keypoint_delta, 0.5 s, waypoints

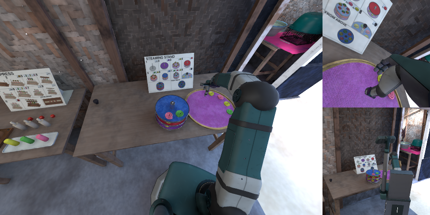R 354 611 624, 0 100 -1, 24 1 97, 54, tips 15 12 125, 21 81 126, 4 81 126. Base. Head 24 53. Camera 708, 0 80 60, 100 0 0

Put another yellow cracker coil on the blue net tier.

R595542560492501500508500505t500499500i500500500m500500500 B500500500
